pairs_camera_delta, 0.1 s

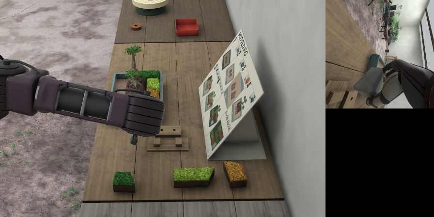R -73 32 1387, 44 21 87, -80 -34 49, 42, tips 13 2 105, 13 76 106, 6 38 53, -9 36 47, -18 35 43. Base. Camera 957, -2 -80 -59

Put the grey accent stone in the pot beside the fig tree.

position x=-39 y=-25 z=+32 rotation rx=-0.8 ry=-13.3 rz=-9.8 grip=-15 thumb thumb_x=+0 thumb_y=+26 thumb_z=-2 index index_x=+0 index_y=-25 index_z=-1 middle middle_x=+0 middle_y=+0 middle_z=+0 ring ring_x=+0 ring_y=+0 ring_z=+0 little little_x=+0 little_y=+0 little_z=+0 | base forward=+0 left=+0 turn_left=+0.0
